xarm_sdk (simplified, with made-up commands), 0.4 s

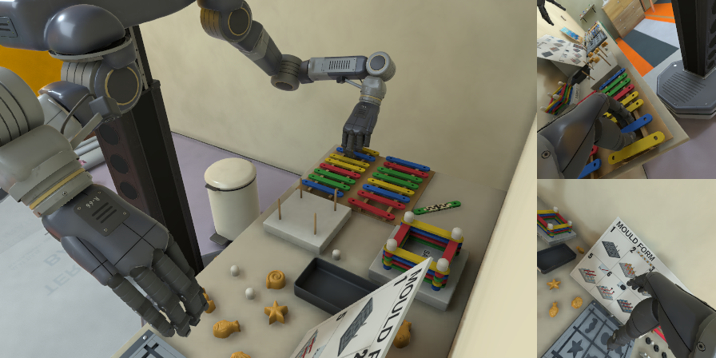R 371 -472 1053, 0 0 -100, 100 0 0, 96, tips 15 -12 123, 21 106 124, 4 106 125, -13 107 122, -28 104 102. L 407 268 808, 0 0 -100, 18 98 0, 13, tips 14 -32 125, 24 -59 126, 6 -60 126, -10 -40 66, -21 -39 60. Base. Camera 629 -660 1397, -38 72 -58, 90 43 -7
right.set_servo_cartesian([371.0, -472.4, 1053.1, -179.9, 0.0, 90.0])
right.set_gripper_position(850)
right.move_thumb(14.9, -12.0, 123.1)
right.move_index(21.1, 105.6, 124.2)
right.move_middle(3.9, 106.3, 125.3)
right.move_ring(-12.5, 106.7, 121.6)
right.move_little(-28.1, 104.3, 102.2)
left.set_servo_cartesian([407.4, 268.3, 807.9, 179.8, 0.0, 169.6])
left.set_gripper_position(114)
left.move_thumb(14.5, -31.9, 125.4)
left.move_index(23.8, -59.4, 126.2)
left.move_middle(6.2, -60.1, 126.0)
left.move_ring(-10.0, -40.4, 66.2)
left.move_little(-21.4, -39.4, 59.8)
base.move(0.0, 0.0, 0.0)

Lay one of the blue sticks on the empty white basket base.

right.set_servo_cartesian([371.3, -472.2, 1053.0, -180.0, 0.0, 90.0])
left.set_servo_cartesian([408.6, 258.6, 834.9, 179.8, -0.1, 171.1])
left.set_gripper_position(0)
left.move_thumb(15.5, -35.1, 124.3)
left.move_index(23.6, -58.6, 125.0)
left.move_middle(6.1, -60.2, 124.7)
left.move_ring(-9.9, -40.4, 65.2)
left.move_little(-21.4, -39.4, 58.8)
